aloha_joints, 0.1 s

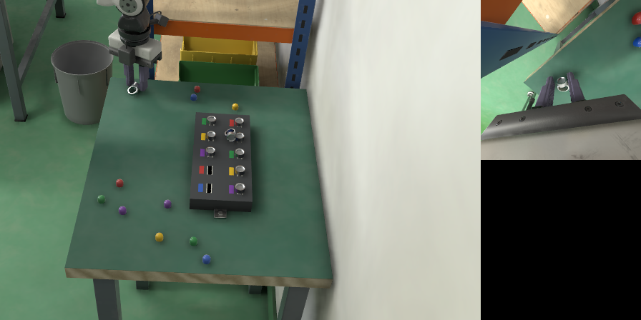R joints -83 101 97 106 82 80 106, 664 249 818, 0 0 -100, 79 -62 0, 26. Torso joints 552. Camera 577 -927 1701, 21 69 -69, 97 -22 8
[-1.446, 1.758, 1.691, 1.848, 1.424, 1.402, 1.856, 0.24, 0.552]

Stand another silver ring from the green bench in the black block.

[-1.446, 1.758, 1.691, 1.848, 1.424, 1.402, 1.856, 0.17, 0.552]
